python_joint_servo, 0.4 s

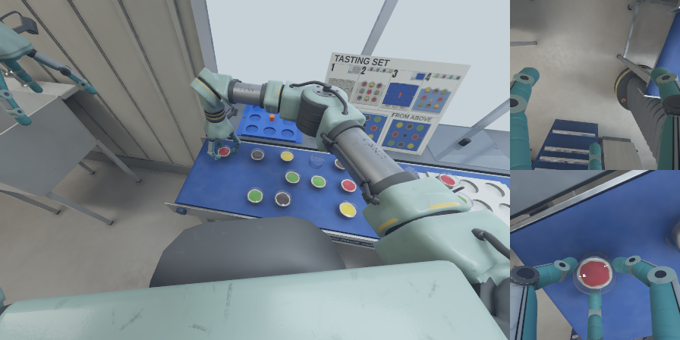R joints 86 -2 -90 67 -129 108 11, 534 79 32, 0 0 -100, -91 -41 0, 48, tips 0 -33 146, 28 16 146, -27 16 146. L joints 125 53 -112 68 -121 130 -101, 520 459 270, 0 0 -100, 39 -92 0, 142, tips 0 82 147, 71 -41 147, -71 -41 147. Torso joints 361. Base. Camera 99 -3 505, 58 -5 -81, -8 -100 0
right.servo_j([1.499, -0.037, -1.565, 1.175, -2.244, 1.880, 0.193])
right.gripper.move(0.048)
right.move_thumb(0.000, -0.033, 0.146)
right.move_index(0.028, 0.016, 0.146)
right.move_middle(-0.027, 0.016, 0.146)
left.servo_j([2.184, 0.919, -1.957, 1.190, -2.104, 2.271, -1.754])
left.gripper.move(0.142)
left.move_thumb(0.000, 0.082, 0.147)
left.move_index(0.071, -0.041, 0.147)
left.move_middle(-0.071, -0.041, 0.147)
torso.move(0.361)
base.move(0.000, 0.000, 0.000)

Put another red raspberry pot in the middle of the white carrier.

right.servo_j([1.537, -0.012, -1.550, 1.218, -2.233, 1.919, 0.191])
right.gripper.move(0.032)
right.move_thumb(0.000, -0.016, 0.139)
right.move_index(0.007, 0.003, 0.136)
right.move_middle(-0.006, 0.003, 0.136)
left.servo_j([2.186, 0.918, -1.958, 1.190, -2.105, 2.272, -1.755])
